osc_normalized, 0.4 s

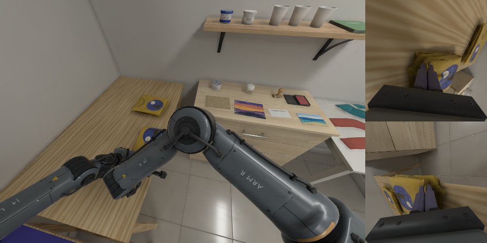R 531 -45 49, 46 -41 -79, -59 53 -61, 6. L 622 56 50, 46 -41 -79, 58 -53 62, 7. Base. Head -30 50. Camera 227 -39 678, 56 -32 -77, -50 -87 0

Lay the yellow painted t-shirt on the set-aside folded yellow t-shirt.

[-0.003, 0.005, -0.015, 0.000, 0.000, 0.000, 0.92, 0.001, -0.003, -0.012, 0.000, 0.000, 0.000, 0.91, 0.000, 0.000, 0.000, 0.000, 0.000]
